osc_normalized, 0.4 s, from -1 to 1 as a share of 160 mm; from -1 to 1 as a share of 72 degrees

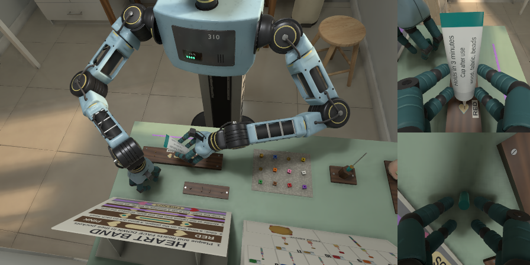R 499 -137 26, 2 -2 -100, -92 38 -2, 25, tips 19 -20 131, 19 21 131, -19 18 131, -19 -18 131. L 381 -28 83, 8 -81 -57, -99 -10 0, 33, tips 19 24 131, 19 -25 132, -19 -21 131, -19 22 131. Base. Camera 726 203 862, -46 -22 -86, -26 96 -10

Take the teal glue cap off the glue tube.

[-0.004, -0.003, 0.055, 0.000, 0.000, 0.000, 0.55, 0.000, 0.000, 0.000, 0.000, 0.000, 0.000, 0.000, 0.000, 0.000, 0.000, 0.000, 0.000, 0.000, 0.000, 0.000, 0.000, 0.000, 0.000, 0.69, 0.000, 0.000, 0.000, 0.000, 0.000, 0.000, 0.000, 0.000, 0.000, 0.000, 0.000, 0.000, 0.000, 0.000, 0.000]
